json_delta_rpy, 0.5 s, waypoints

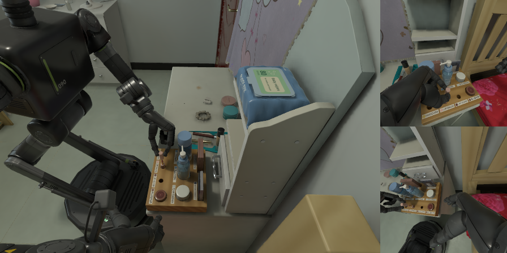R 446 -351 164, -41 67 -62, 87 7 -49, 96, tips 15 -12 123, 21 106 124, 4 106 125, -13 107 122, -28 104 102. L 439 -131 116, 11 -62 -77, -99 -17 -1, 3, tips 15 -32 125, 16 -56 126, 6 -44 69, -10 -41 61, -21 -39 56. Base. Camera 608 -510 639, -14 69 -71, 98 20 0

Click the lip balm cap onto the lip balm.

{"right": {"position": {"x": -0.1, "y": 0.1, "z": 0.1}}, "left": {"position": {"x": 0.1, "y": 0.1, "z": -4.5}, "rotation": {"roll": -0.6, "pitch": 0.4, "yaw": 0.6}, "grip": 0.00, "thumb": {"thumb_x": 0.6, "thumb_y": -4.8, "thumb_z": -1.0}, "index": {"index_x": 0.7, "index_y": 4.8, "index_z": -1.4}, "middle": {"middle_x": -0.1, "middle_y": 0.1, "middle_z": 0.5}, "ring": {"ring_x": -0.1, "ring_y": -0.2, "ring_z": -0.1}, "little": {"little_x": 0.5, "little_y": 0.3, "little_z": 0.4}}, "base": {"forward": -0.1, "left": -0.2, "turn_left": 0.0}}
